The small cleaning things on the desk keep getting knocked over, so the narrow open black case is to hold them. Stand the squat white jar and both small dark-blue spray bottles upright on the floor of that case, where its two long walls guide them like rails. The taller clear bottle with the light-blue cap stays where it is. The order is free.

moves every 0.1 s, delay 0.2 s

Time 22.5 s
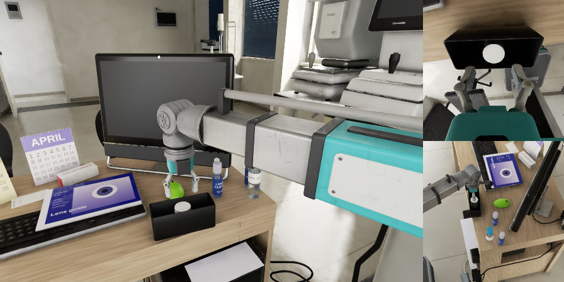C522 R481583383500600500594500533055e500536366

R500488500e500488500
hold
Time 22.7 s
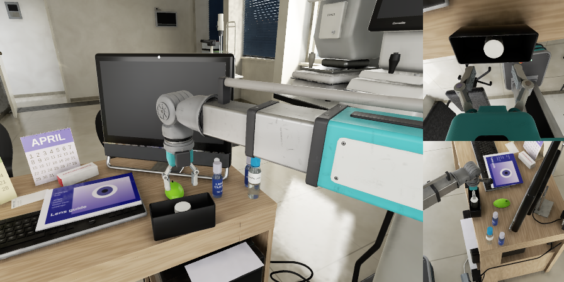C522 R481578383500600500594500533055e500531366

hold
R507500510500500500495
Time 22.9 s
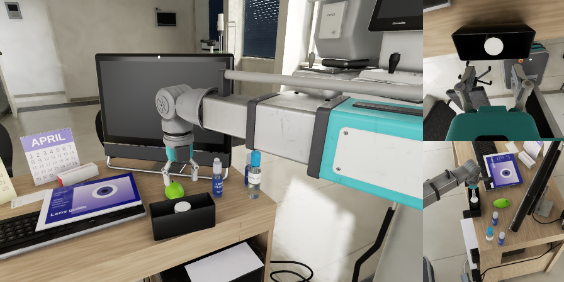C522 R481576383500600500594500533055e500528366

R514499522
R519499531
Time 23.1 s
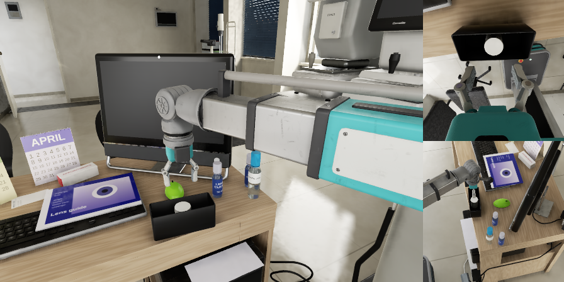C522 R482577384500600500594500533055e500528366

R523500537
R525500540
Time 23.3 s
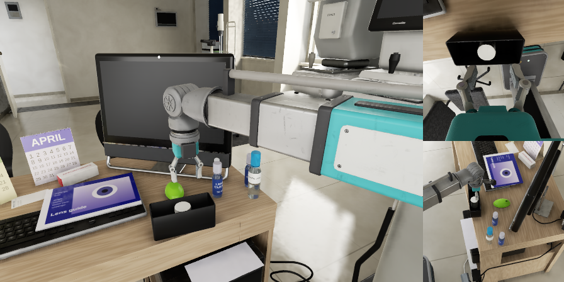C522 R485577390500600500594500533050e502528370

R525500541
R525499540
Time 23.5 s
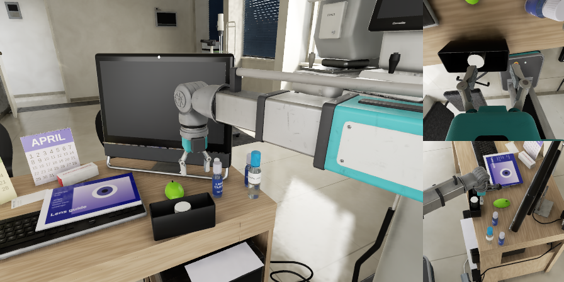C522 R491577398499600500594500533050e507528377

R524500538
R519500530
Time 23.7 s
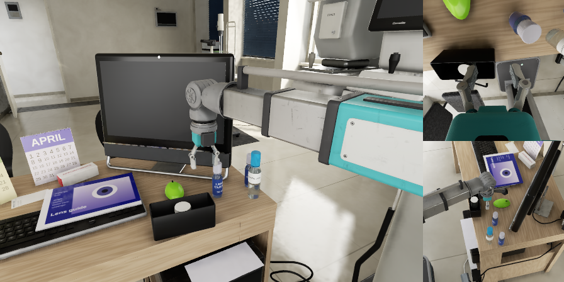C522 R497577407499600500594501533050e511528385

R513500521
R507499510
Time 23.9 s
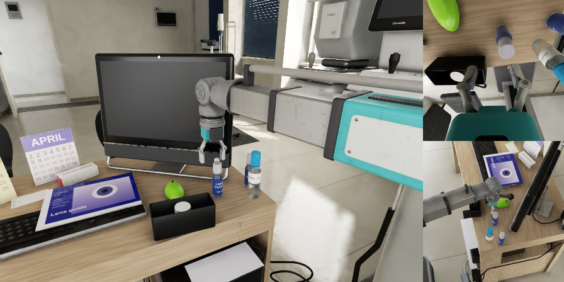C522 R502577415499600500594501533050e515528393

hold
hold
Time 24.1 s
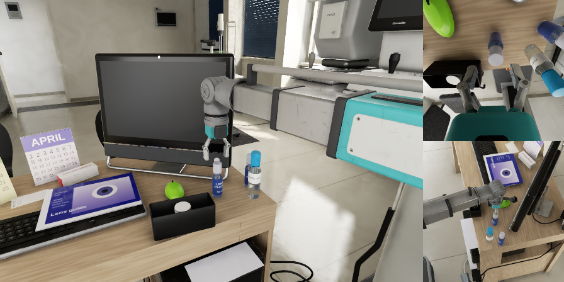C522 R504577418500600500594501533050e518528397

R500500500
hold
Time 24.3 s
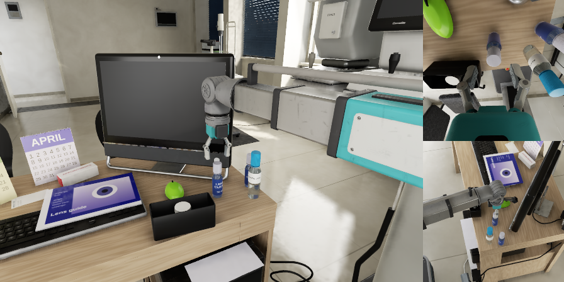C522 R504577419500600500594500533050e518528398

R500505500e500505500
R500513500e500514500
R500521500e500519500
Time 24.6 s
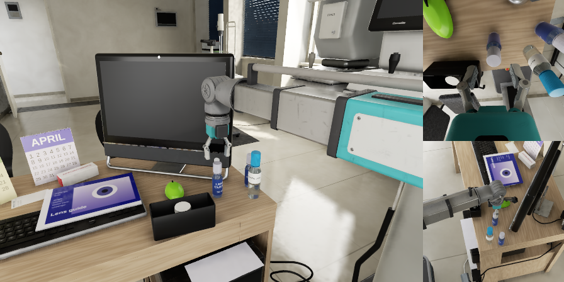C522 R504577419500600500594500533050e518528398

R500523500e500522500
R500521500e500521500
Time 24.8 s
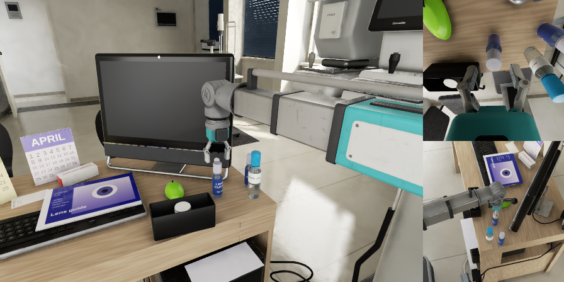C522 R504580419500600500594500533050e518530398

R500514500e500514500
hold
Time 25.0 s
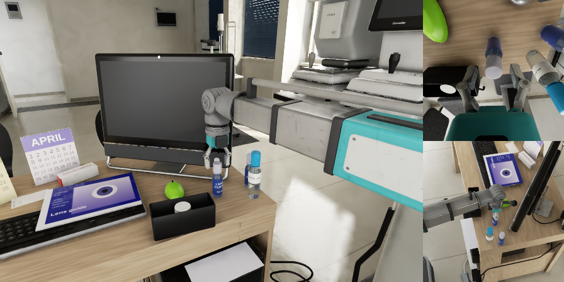C522 R504585419500600500594500533050e518535398

hold
R500499500500500500464
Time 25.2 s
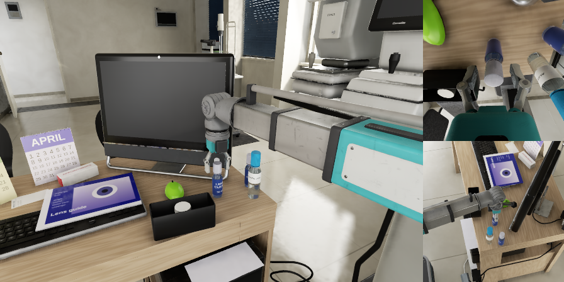C522 R504588419500600500594500533050e518539398

hold
hold
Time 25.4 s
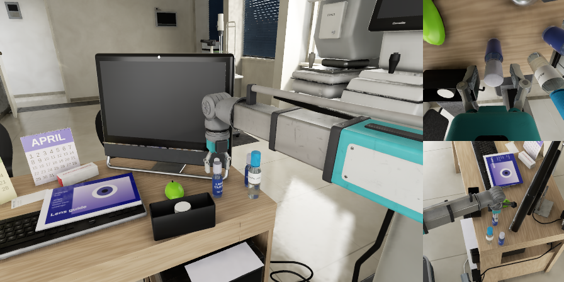C522 R504588419500600500594500533050e518539398

hold
hold
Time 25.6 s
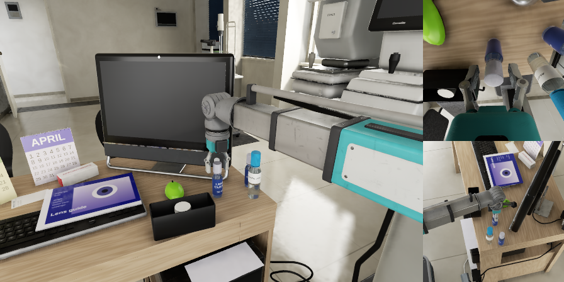C522 R504588419500600500594500533042e518539398

hold
hold
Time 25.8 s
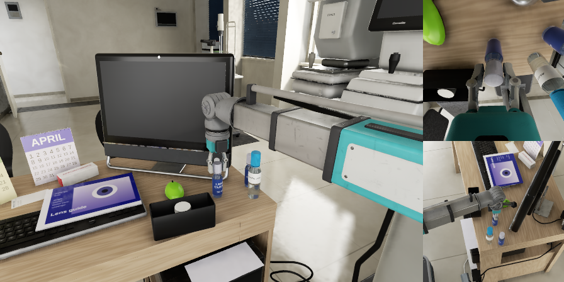C522 R504588419500600500594500533026e518539398

hold
hold
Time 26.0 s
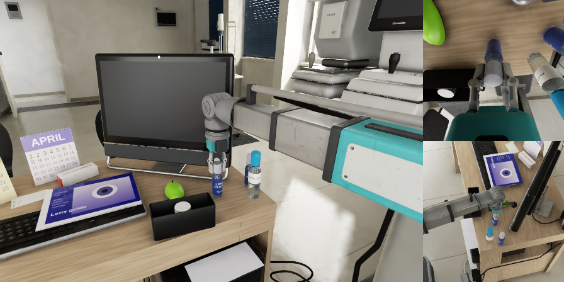C522 R504588419500600500594500533025e518539398

hold
R500499500
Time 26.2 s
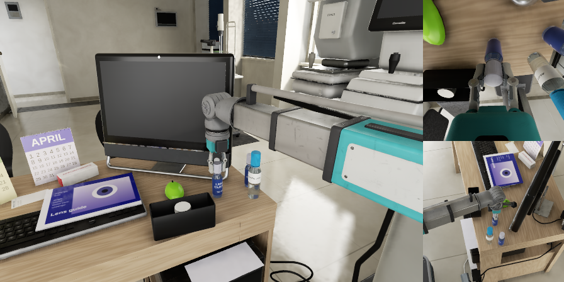C522 R504588419500600500594500533024e518539398

R500494500e500495500
R500486500e500487500
R500478500e500481500
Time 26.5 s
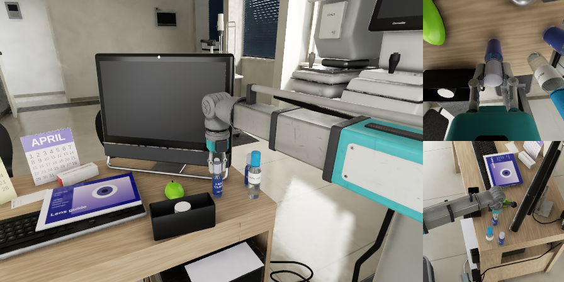C522 R504587419500600500594500533024e518539398

R500473500e500478500
R500471500e500478499
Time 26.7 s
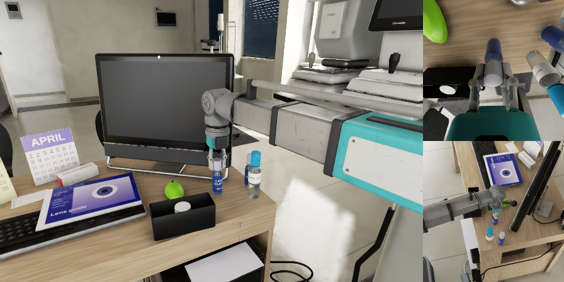C522 R504584419500600500594500533024e518536398

R500471500e500478499
R500472500e500478499
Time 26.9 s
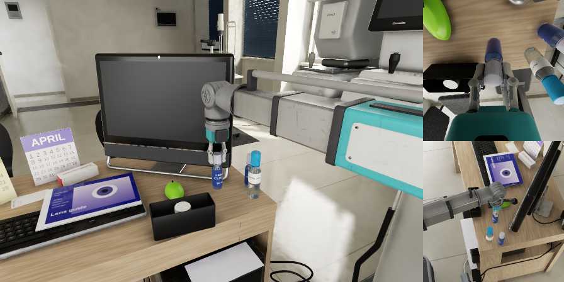C522 R504579419500600500594500533024e518531398

R500472500e500478499
R500477499e500479499
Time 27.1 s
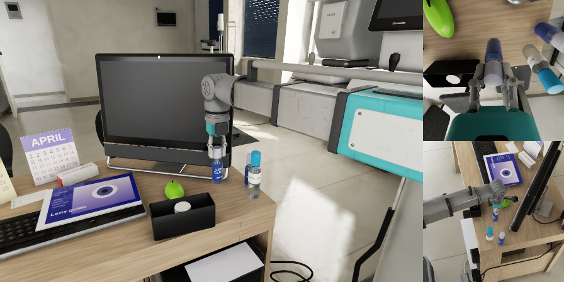C522 R504574419500600500594500533024e518526398

R500485499e500485499
hold
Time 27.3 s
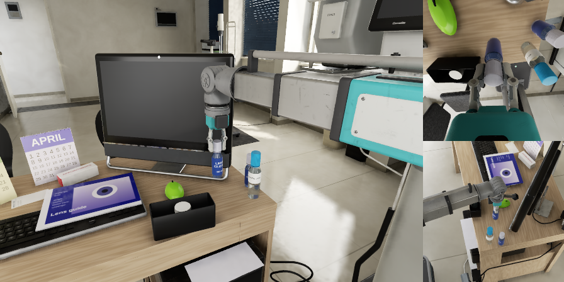C522 R504569419500600500594500533024e518521398

hold
hold
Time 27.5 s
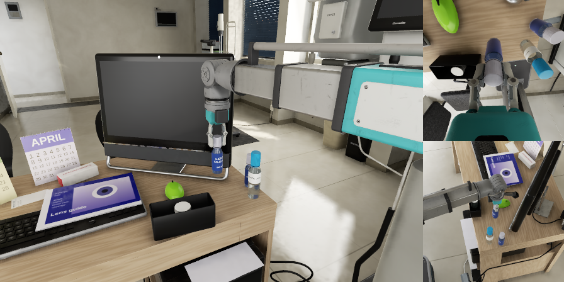C522 R504566419500600500594500533024e518517397

hold
R493499491
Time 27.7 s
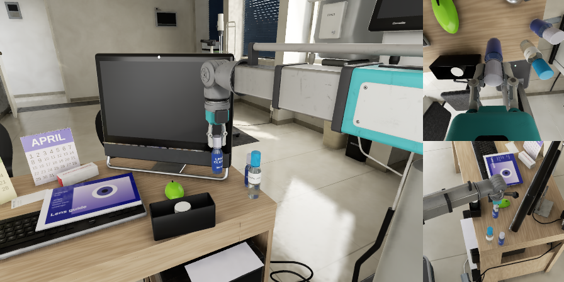C522 R504566419500600500594500533024e518517397

R484499481
R476499472
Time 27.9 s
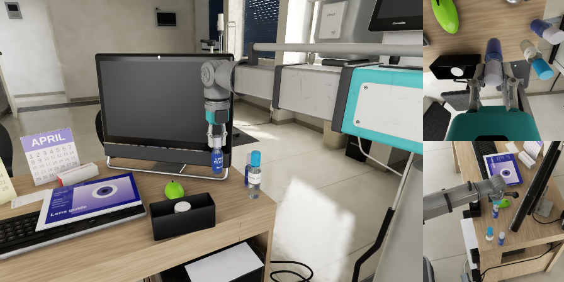C522 R504566418500600500594500533024e518517397

R471500467
R469500464
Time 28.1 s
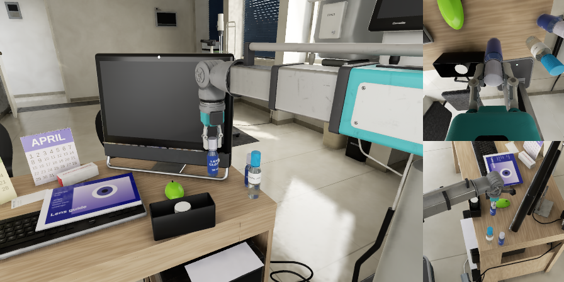C522 R499566413500600500594500533024e515517394

R469500464
R470500464
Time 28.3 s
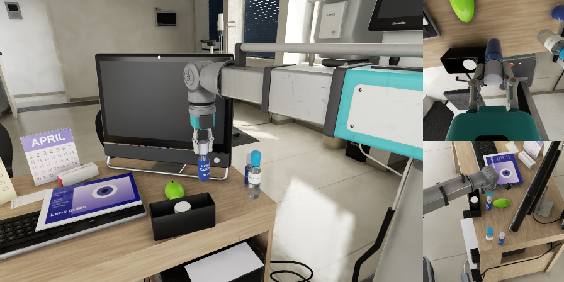C522 R493566406500600501594500533024e510517388

R470500464
R470500464
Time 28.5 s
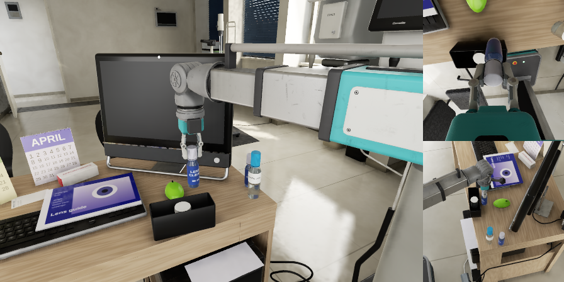C522 R486566398500600501594500533024e504517381

R471500466
R476500473
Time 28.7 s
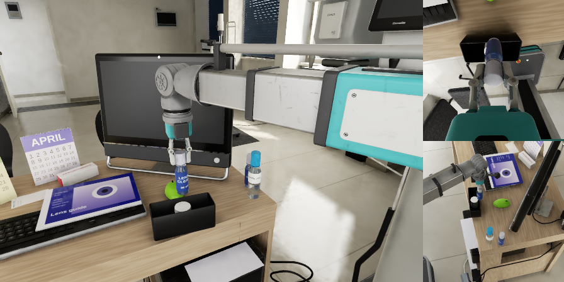C522 R479566390500600501594500533024e498517374

R484500482
R492500491
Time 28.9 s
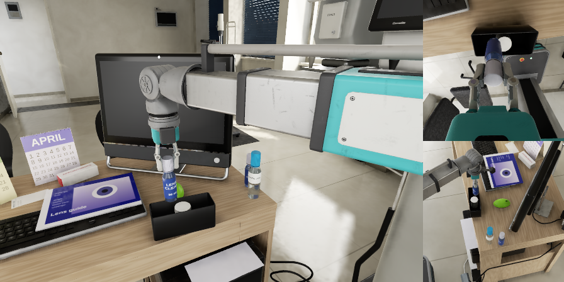C522 R473566383500600501594500533024e493517367

hold
hold
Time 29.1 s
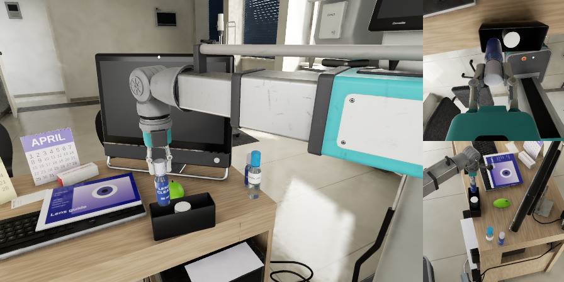C522 R470566379500600500594500533024e490517364

hold
R501502500
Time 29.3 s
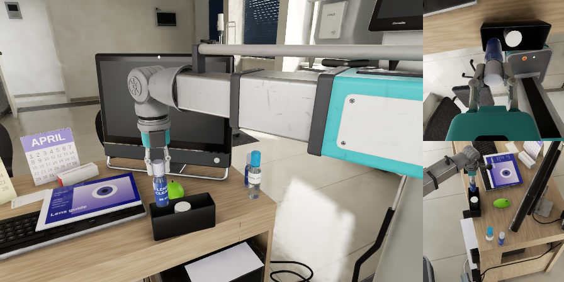C522 R469566379500600500594500533024e489517363

R501508500e500508500
R500516500e500516500
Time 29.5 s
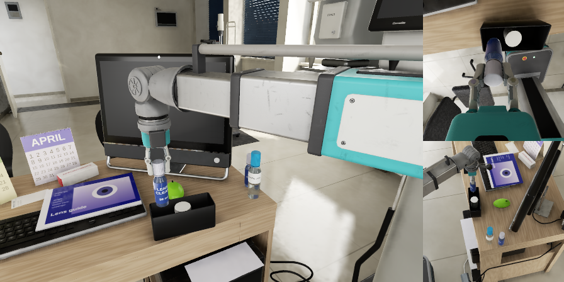C522 R469566379500600500594500533024e489517363

R499523500e499520500
R500528500e500522500
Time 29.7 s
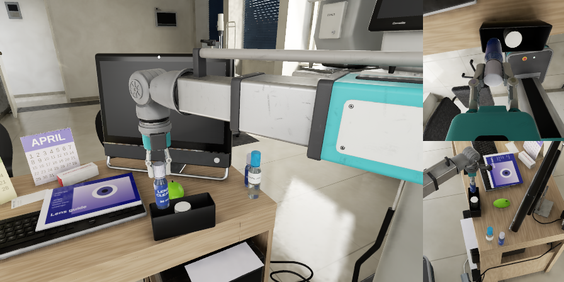C522 R470568379500600500594500533024e489519363

R500528500e500522500
R500527500e500522500
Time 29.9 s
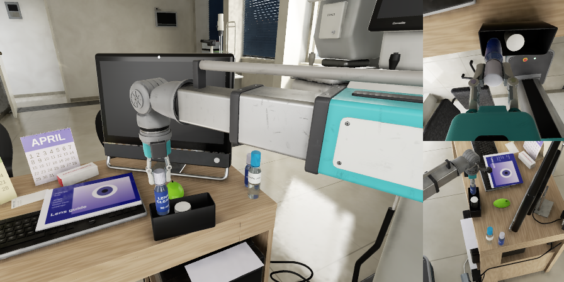C522 R469573379500600500594500533024e489523363

R500527500e500521500
R500525500e500522500
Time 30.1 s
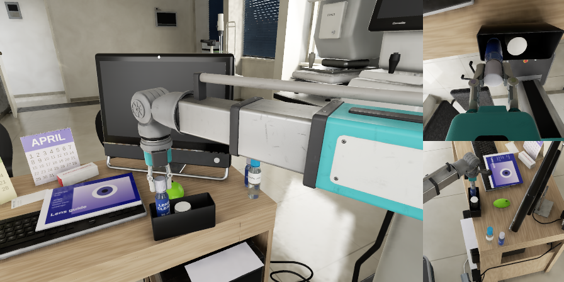C522 R469578379500600500594500533024e489528363

R500518500e500518500
hold
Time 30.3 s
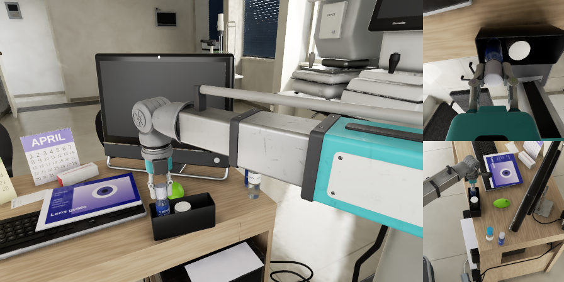C522 R469583379500600500594500533024e489533363

hold
hold
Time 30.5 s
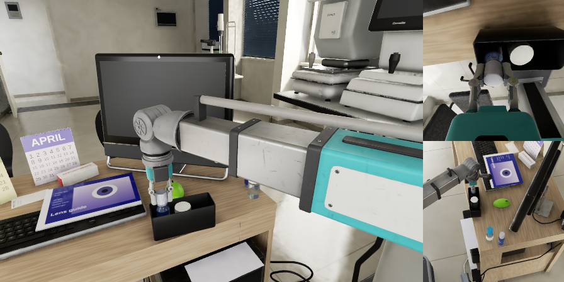C522 R469587379500600500594500533025e489538363

hold
R500500500500500500526
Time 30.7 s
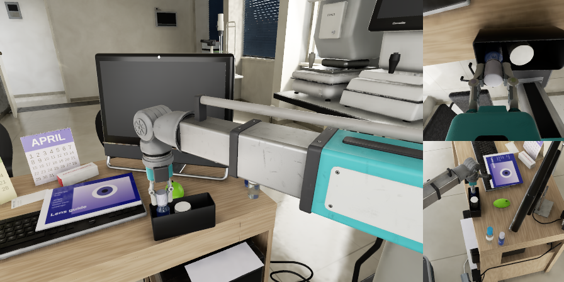C522 R469587379500600500594500533024e489538363

hold
hold
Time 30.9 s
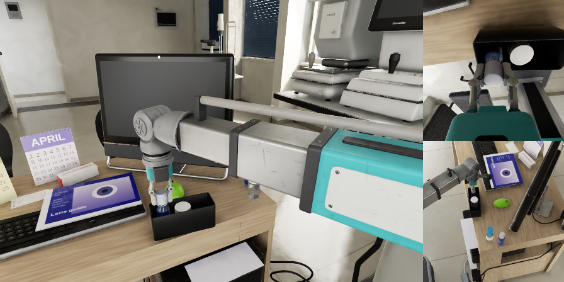C522 R469587379500600500594500533024e489538363

hold
hold
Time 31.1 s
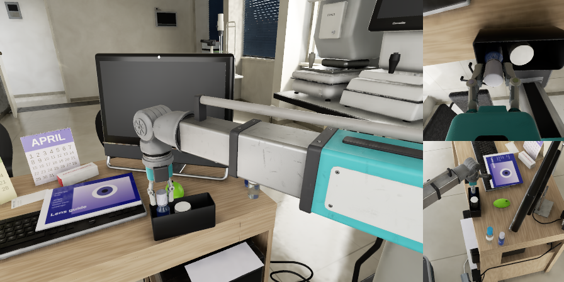C522 R469587379500600500594500533033e489538363

hold
hold
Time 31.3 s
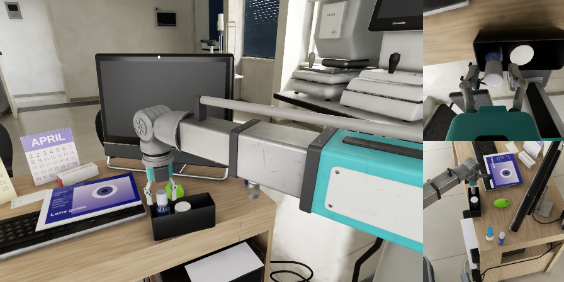C522 R469587379500600500594500533049e489538363

hold
R500499500
R500493500e500493500
R500485500e500485500
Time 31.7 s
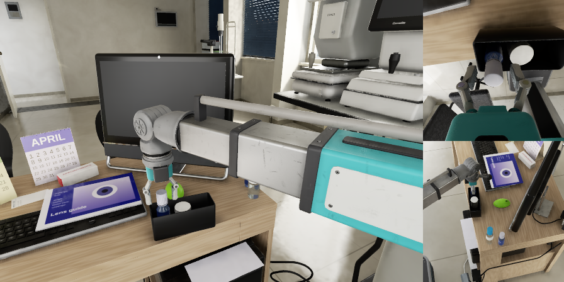C522 R469587379500600500594500533051e489538363

R501479500e500480500
R500478500e500479500
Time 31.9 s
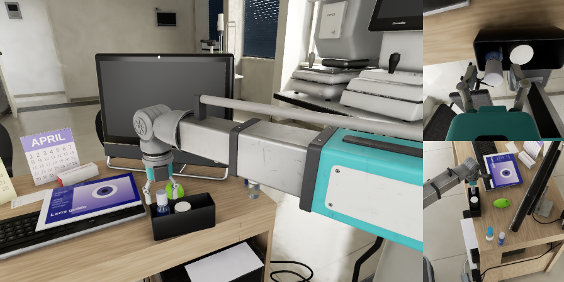C522 R469586379500600500594500533051e489537363

R500482500e500482500
R500491500e500491500
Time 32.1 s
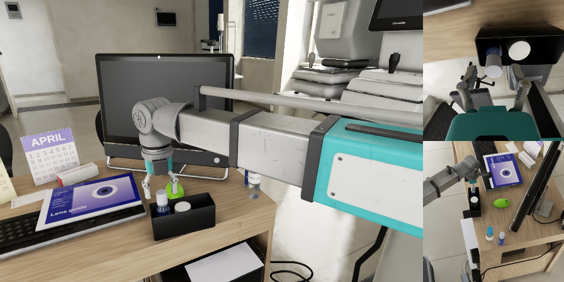C522 R469581379500600500594500533051e489532363

hold
hold
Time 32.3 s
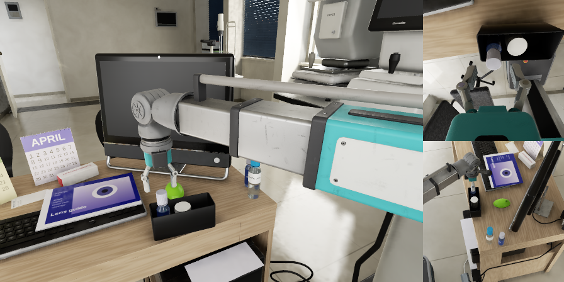C522 R469577379500600500594500533051e489528363

R510500509
R521499519
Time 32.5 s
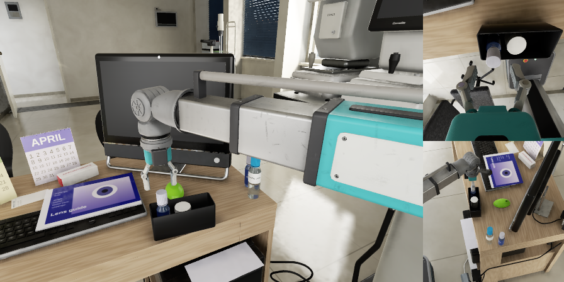C522 R469577379500600500594500533051e489528363

R531499527
R537500532
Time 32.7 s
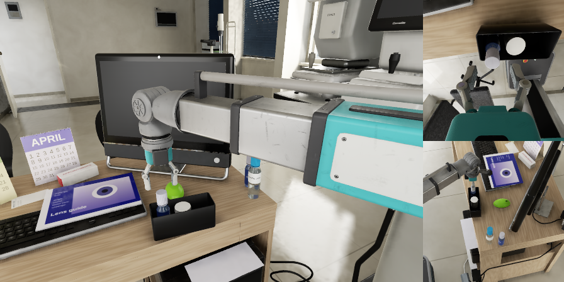C522 R471577381500600500594500533051e491528365

R540500535
R540500535
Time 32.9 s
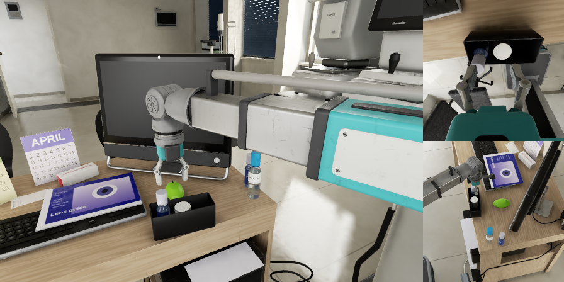C522 R478576386500600500594500533051e496528369

R540500535
R539500536
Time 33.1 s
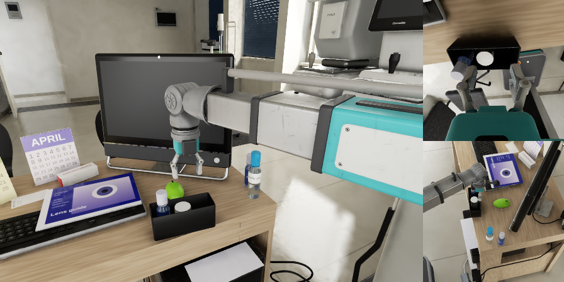C522 R487577394499600500594501533051e504528376

R539500536
R539500535
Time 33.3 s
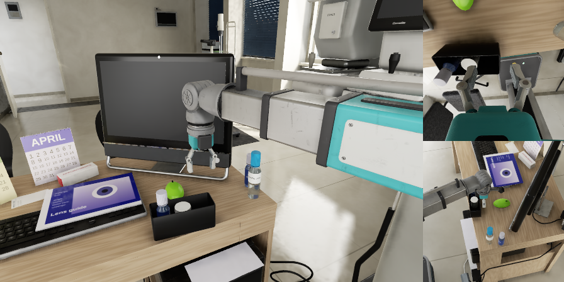C522 R496577402499600500594501533051e512528382

R540500535
R539500535
